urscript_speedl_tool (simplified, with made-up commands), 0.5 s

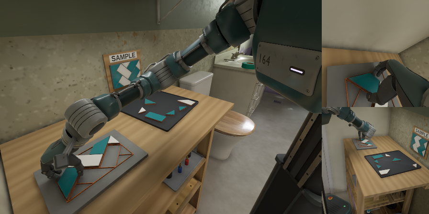R -284 385 290, -1 100 9, -100 -1 -5, 53, tips 15 11 124, 24 79 125, 6 79 125, -10 43 56, -22 42 51. Base. Camera 424, -1 49 87, 100 1 0

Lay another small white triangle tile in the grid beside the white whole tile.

speedl(in_tool([-0.059, -0.020, -0.045, 0.01, 0.00, 0.14]), a=5)
rq_move(111)
set_thumb([0.000, 0.000, 0.000])
set_index([0.000, 0.000, 0.000])
set_middle([0.000, 0.004, 0.000])
set_ring([0.000, -0.001, 0.010])
set_little([0.001, -0.004, 0.013])
set_base([0.000, 0.000, 0.000])
